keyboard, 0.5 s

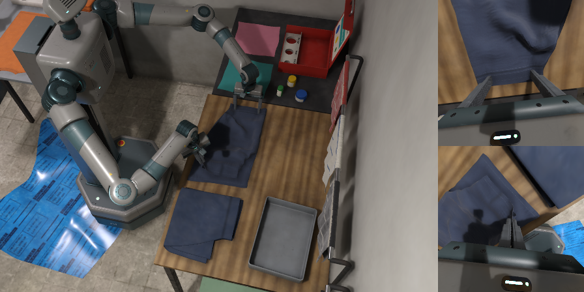R -115 1553 931, 15 99 7, -87 17 -46, 3. L 106 1617 1270, 0 100 -1, -98 0 22, 108. Base. Camera 2436, -2 84 54, 100 2 0

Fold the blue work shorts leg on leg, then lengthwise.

R> a19 r1 s21 i3 e12 l8 x2 L> x1
